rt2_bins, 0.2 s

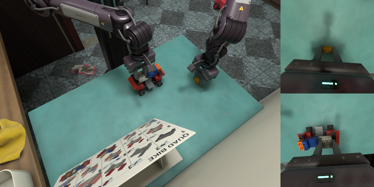R 322 -64 101, 0 0 -100, -5 -100 0, 30. L 450 179 19, 0 0 -100, -99 16 0, 32. Base. Camera 651 -261 644, -41 24 -88, 54 84 -2

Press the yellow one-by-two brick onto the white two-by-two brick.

0 128 128 128 128 128 128 208 128 128 128 128 128 128 214 128 128 128
